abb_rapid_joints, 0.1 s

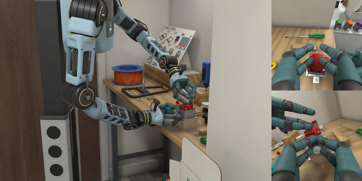R joints -11 8 -49 75 44 39 71, 392 38 77, 92 40 0, 37 -85 -37, 0, tips 19 -7 126, 19 3 125, -19 15 130, -19 -15 130. L joints 42 55 -82 109 -116 14 -104, 441 61 136, 39 -73 -57, -88 -47 0, 11, tips 19 14 131, 19 -14 131, -19 -14 131, -19 14 131. Torso joints 829. Base. Camera 293 -1351 575, -6 96 -28, 100 6 -1
T_ROB_R: MoveAbsJ [-11.5,7.7,-49.2,75.2,44.1,38.7,70.5], vmax, fine, tool0;
T_ROB_R: g_MoveTo 0.0;
T_ROB_R: Set_thumb [18.6,-6.6,126.4];
T_ROB_R: Set_index [18.6,3.3,124.7];
T_ROB_R: Set_middle [-18.6,15.4,130.3];
T_ROB_R: Set_ring [-18.6,-15.4,130.4];
T_ROB_L: MoveAbsJ [41.8,55.4,-82.5,108.6,-115.6,14.0,-103.7], vmax, fine, tool0;
T_ROB_L: g_MoveTo 11.5;
T_ROB_L: Set_thumb [18.6,14.0,131.5];
T_ROB_L: Set_index [18.6,-13.7,131.2];
T_ROB_L: Set_middle [-18.6,-14.2,131.4];
T_ROB_L: Set_ring [-18.6,14.0,131.4];
Set_torso [828.6];
Set_base [0.0,0.0,0.0];

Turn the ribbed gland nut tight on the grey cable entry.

T_ROB_R: MoveAbsJ [-11.5,7.8,-49.1,75.4,44.2,38.6,70.6], vmax, fine, tool0;
T_ROB_R: Set_thumb [18.5,-8.7,127.4];
T_ROB_R: Set_index [18.6,4.3,124.7];
T_ROB_R: Set_middle [-18.6,1.4,124.4];
T_ROB_R: Set_ring [-18.6,-0.4,124.4];
T_ROB_L: MoveAbsJ [41.6,54.9,-82.8,107.9,-115.7,13.9,-104.0], vmax, fine, tool0;
T_ROB_L: g_MoveTo 11.9;
T_ROB_L: Set_thumb [18.2,14.3,131.0];
T_ROB_L: Set_index [18.6,-13.6,131.1];
T_ROB_L: Set_middle [-18.6,-15.4,132.3];
T_ROB_L: Set_ring [-18.6,19.4,133.8];
Set_base [0.0,0.1,0.0];
